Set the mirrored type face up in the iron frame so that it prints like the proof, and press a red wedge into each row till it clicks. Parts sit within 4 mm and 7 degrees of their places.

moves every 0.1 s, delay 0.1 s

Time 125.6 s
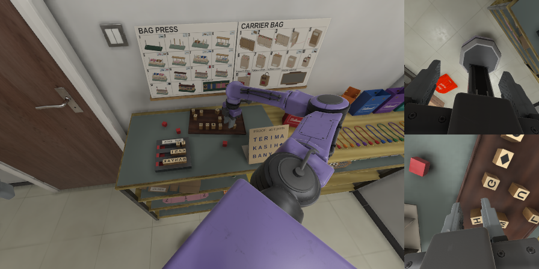C551 R539656395499600499450500586031e588576331 L400572265500600500569500572094e400524181 E454551

R519506511501497499500
hold
hold
hold
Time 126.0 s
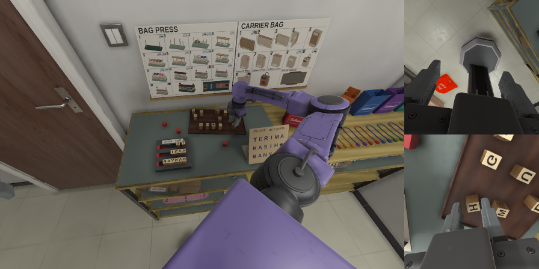C551 R544657398500600500447500585031e588576331 L400572265500600500569500572094e400524181 E454551

hold
R500504500
R500508500
R500512500
R500515500
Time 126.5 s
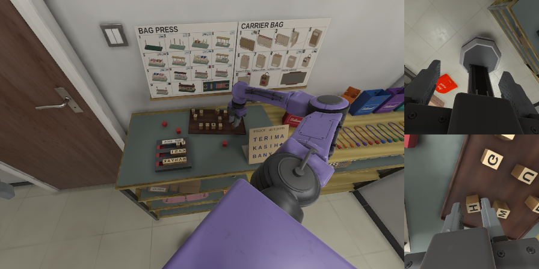C551 R544659398500600500447500585031e588577332 L400572265500600500569500572094e400524181 E454551

R500514500
R500512500
R500508500
hold
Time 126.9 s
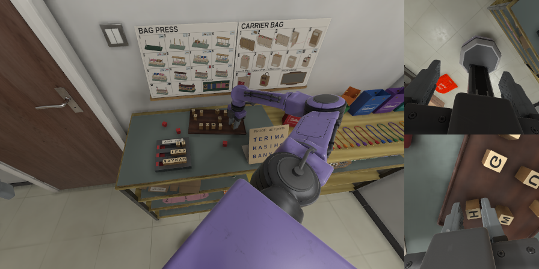C551 R544663398500600500447500585031e587577332 L400572265500600500569500572094e400524181 E454551

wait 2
R500500500
hold
R500500500500500500469
hold
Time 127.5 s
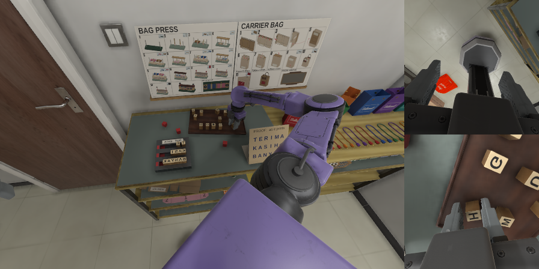C551 R544663398500600500447500585030e587577333 L400572265500600500569500572094e400524181 E454551

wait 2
R500498500
R499491499
R496483497
R486478490500502500500
